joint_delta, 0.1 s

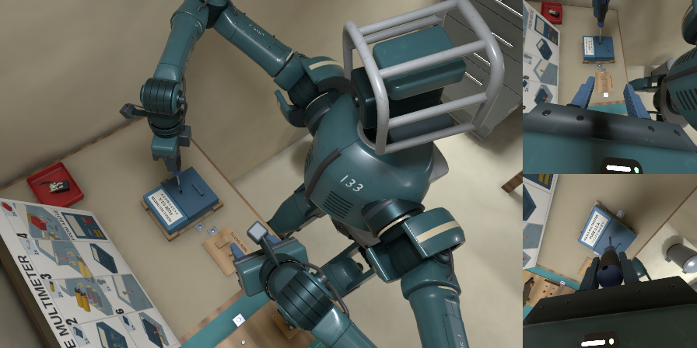R joints 125 46 -108 108 -64 90 87, 412 -191 210, -1 1 -100, -47 -88 0, 33. L joints 117 61 -88 121 -45 64 -28, 346 92 296, 1 -71 -71, -100 -1 0, 52. Torso joints 357. Base. Camera 496 311 970, -29 -44 -85, -91 41 10

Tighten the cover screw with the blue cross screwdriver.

R530497458507511472796467 L500499500499500500500500 B500500500
